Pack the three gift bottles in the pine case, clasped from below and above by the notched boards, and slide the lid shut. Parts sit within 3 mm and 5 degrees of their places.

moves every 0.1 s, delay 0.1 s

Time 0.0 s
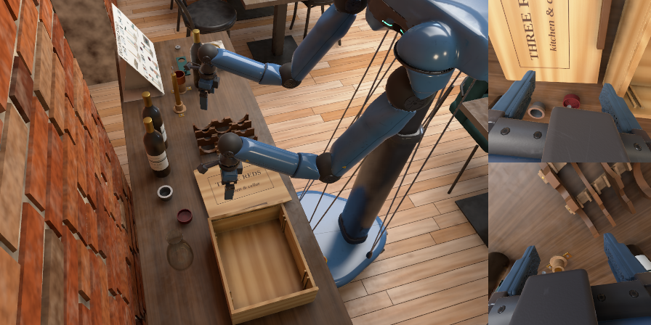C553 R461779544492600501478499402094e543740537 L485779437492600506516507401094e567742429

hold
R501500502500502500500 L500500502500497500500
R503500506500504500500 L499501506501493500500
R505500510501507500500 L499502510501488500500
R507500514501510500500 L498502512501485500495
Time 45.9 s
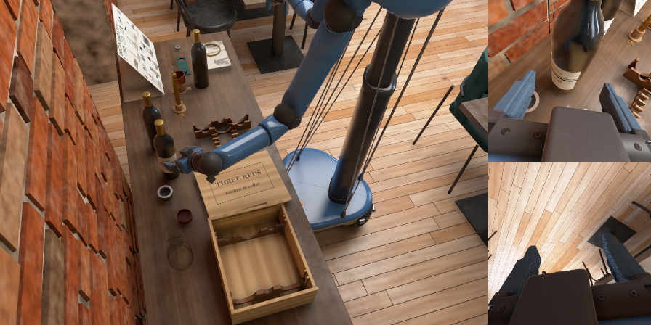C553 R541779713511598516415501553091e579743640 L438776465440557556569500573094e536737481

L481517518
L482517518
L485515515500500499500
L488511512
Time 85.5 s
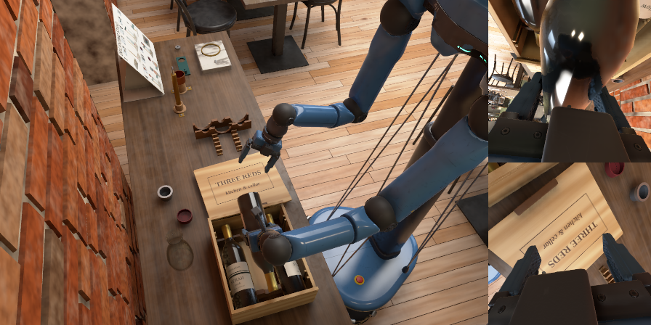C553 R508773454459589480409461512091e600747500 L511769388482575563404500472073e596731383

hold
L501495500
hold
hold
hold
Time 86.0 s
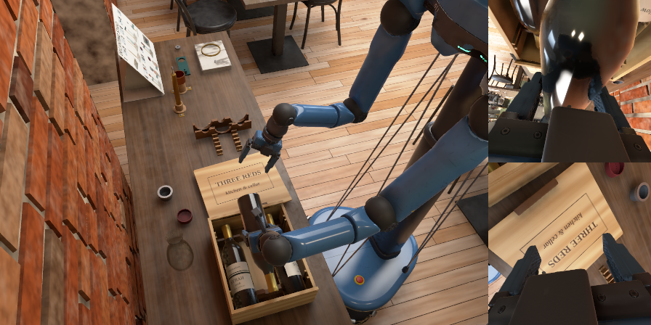C553 R508773454459589480409461512091e600747500 L511770388482576563404500472073e596732383

L501495500
hold
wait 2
L501507500501499500500
R501499499 L501518500502499500500
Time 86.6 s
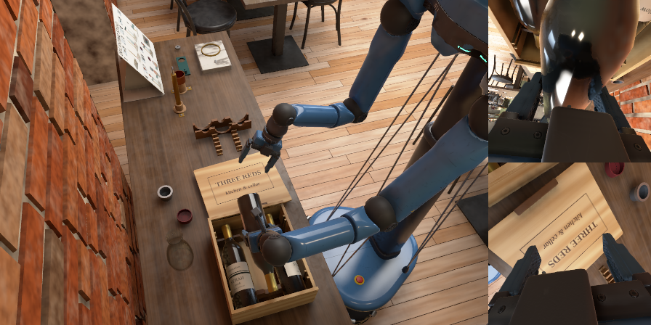C553 R508773454459589480409461512091e600747500 L511770388482576563404500472073e596731383

R501500491503498500500 L502524500
R500500481506496499500 L502525498
R500500470509495498500 L503523496
R500500461511493498500 L503519495
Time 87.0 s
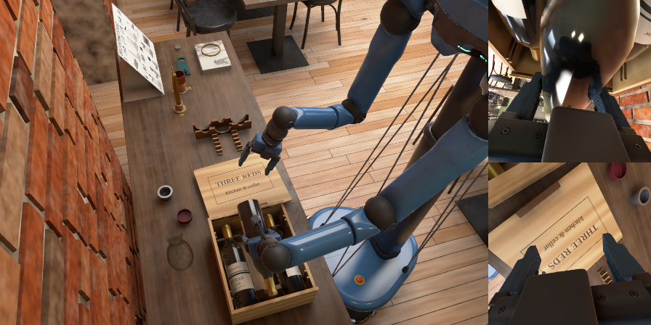C553 R508774450460590483408461508091e597747497 L511781388481575564404500471073e596731382

R501499456513492498500 L502515496
R502498455514492497500 L502513498
R503498455514492497500 L502510500
R503497455514492498500 L501506500
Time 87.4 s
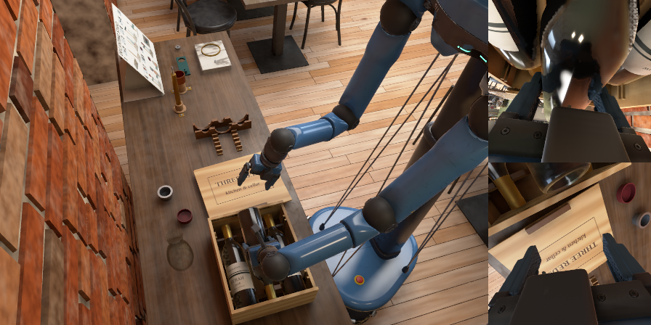C553 R508774431465594497407465490091e587741483 L511791387481575564404500471073e595730381

R503497456514492498500 L501501500
R503498458513492498500
R502503467510494498500
R500509478507496499500
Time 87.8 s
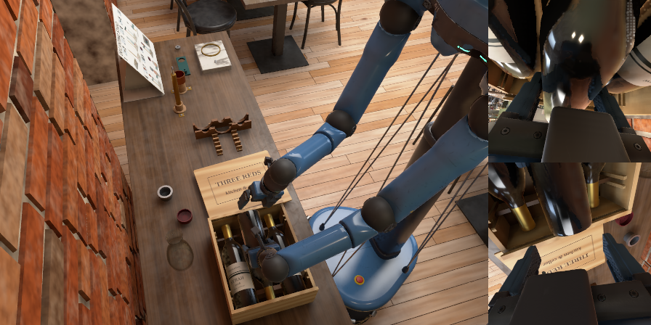C553 R509773412467594513408472472091e579730465 L511793387481575563404500471073e594730381

R496516491504497500500
R494521502
R493522506
R494520506
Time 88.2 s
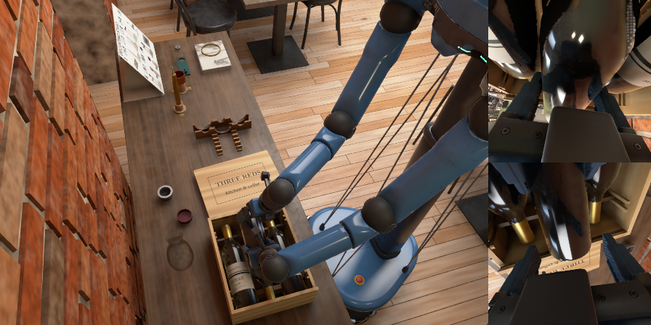C553 R507780406468593519409475466091e576724458 L511793387481575563404500472073e594730381

R495516504
R497513503
R499506502
hold
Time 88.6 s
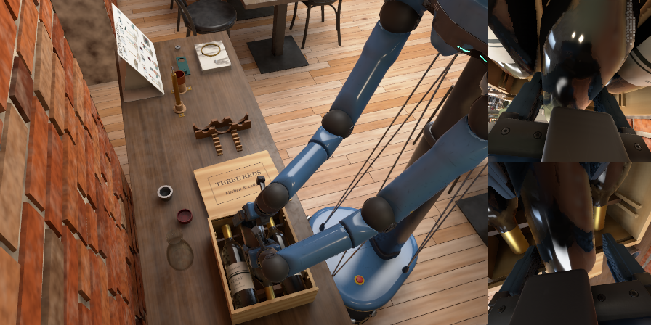C553 R504788408468593518409475466091e574723458 L511793387481575563404500472073e594730381

hold
R501499501500500500460
R501499501500500500460
R501499500500500500460
hold
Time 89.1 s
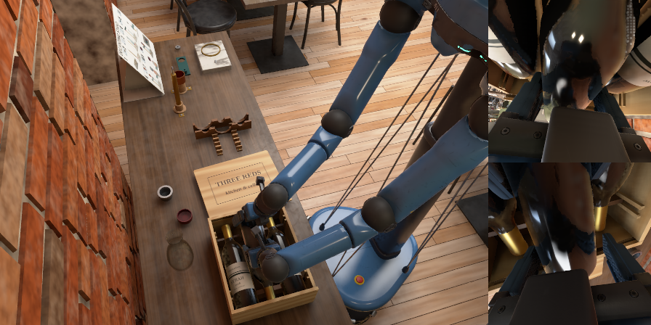C553 R504789408468593518409475466091e574723458 L511793387481575563404500472073e594730381

R502498501499500500460
R501498500499500501490
R501498500499500501490
R501498500499500500490
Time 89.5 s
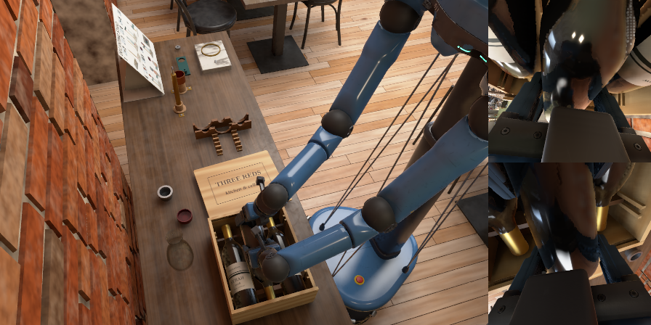C553 R504789408468593519409475466074e574723458 L511793387481575563404500471073e594730381

hold
hold
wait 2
L502499501501500500510
L502499501500500500505
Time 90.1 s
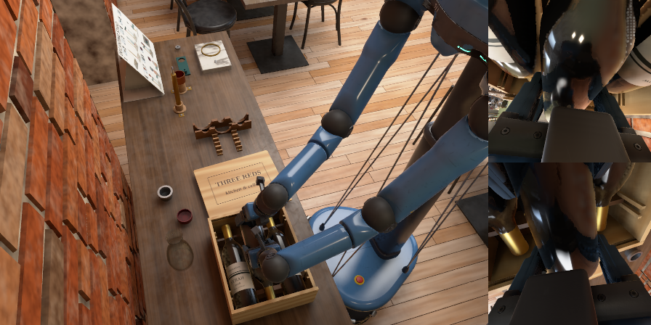C553 R504789408468593519409476466074e574723458 L511793387481575563404500471073e594730381

hold
L502498501501500500500
hold
L501500500
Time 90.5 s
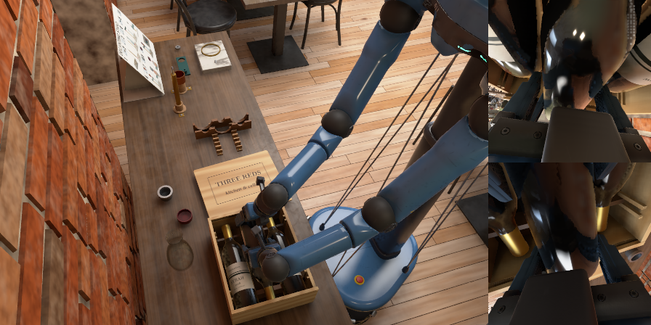C553 R504790408468593518409475466074e574723459 L511793387481575563404500471078e594730381

R500499500499500500500 L501496497
R501505501496500499500 L503488490
R501510502494501499500 L505480484
R501511502493500499500 L506475480
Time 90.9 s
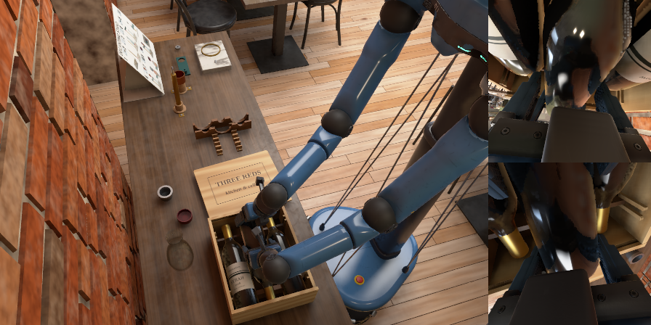C553 R504791408469594516409475467074e574724459 L512791385481575564404500471078e594730380

R500511501493500499500 L506476480
R501512501493501498500 L505481484
R501511501493500498500 L503487490
R500511501493500499500 L502494496
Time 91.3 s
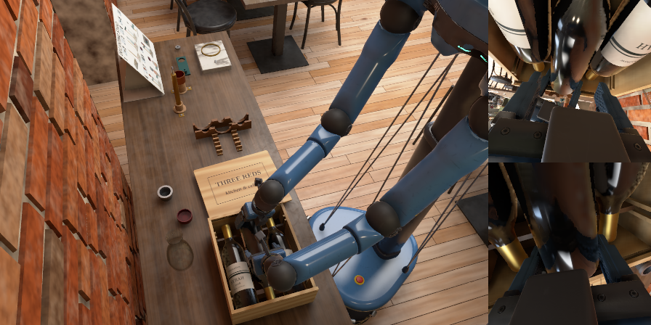C553 R504798409472596506408475470074e574727464 L514781377481575564404500471078e596730377

R500510500494500499500
R501508501495500499500
R501507501495501499500
R501507500496501499500
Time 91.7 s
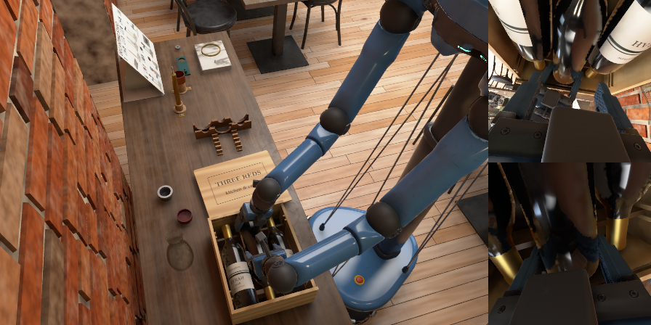C553 R504804409474596497408474472074e574729467 L514780376481575564404500471078e596730377

R501504500497500499500
hold
hold
hold
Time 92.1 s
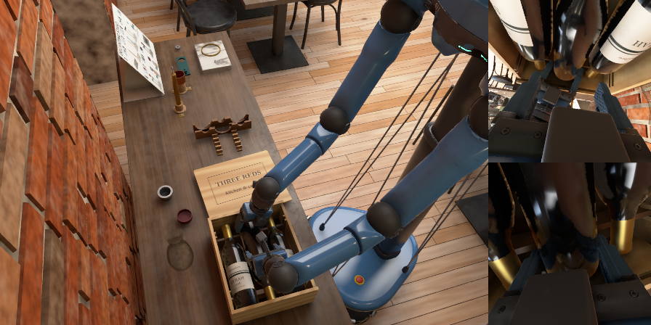C553 R504806409475597493407474473074e574729468 L514780376481575564404500471078e596730377

hold
hold
R500502500 L499500500
hold
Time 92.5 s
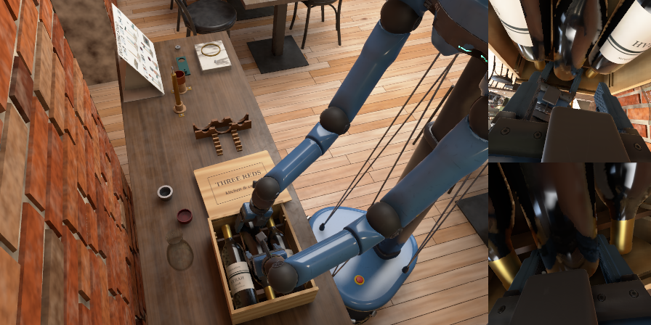C553 R504806409475597493407474473074e574729468 L514780376481575564404500471078e596730377

hold
hold
R500500500500500500500
hold
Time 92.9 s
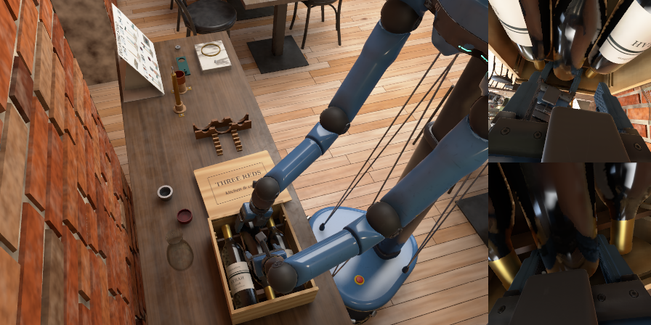C553 R504806409475597493407474473074e574729467 L514780376481575564404500471078e595729376

hold
hold
R500500500500500500510
R500500500500500500506
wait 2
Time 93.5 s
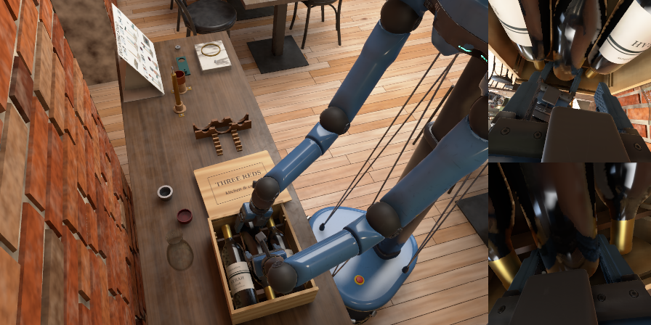C553 R504806409475597493407474473081e574729467 L514780376481575564404500471078e595729376

R501497500 L501500501499501501500
R503488501 L502499501498503504500
R506477503 L502498501497505508497
R509465503 L503497502495508512500
